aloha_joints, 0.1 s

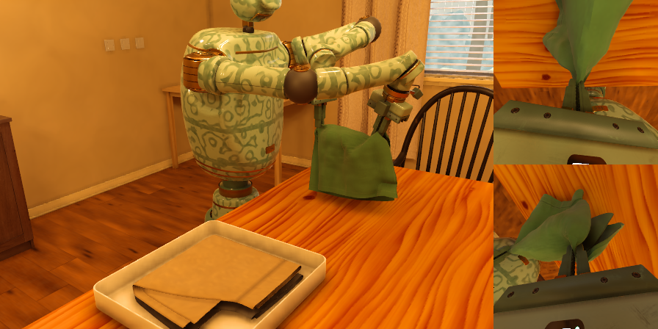R joints 93 3 -78 56 146 -130 30, 514 1 1001, -34 11 -94, 89 -28 -35, 6. L joints 118 23 -104 133 126 -88 114, 302 68 997, -1 1 -100, -31 -95 -1, 3. Torso joints 311. Base. Camera 875 -1209 1332, -53 78 -32, 83 55 -3
[2.052, 0.410, -1.815, 2.328, 2.191, -1.540, 1.988, 0.03, 1.622, 0.048, -1.361, 0.972, 2.546, -2.270, 0.519, 0.05, 0.311, 0.000, 0.000, 0.000]

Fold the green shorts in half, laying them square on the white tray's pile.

[2.066, 0.406, -1.853, 2.317, 2.173, -1.489, 1.949, 0.04, 1.617, 0.031, -1.379, 0.922, 2.548, -2.262, 0.482, 0.04, 0.329, 0.000, 0.000, 0.000]
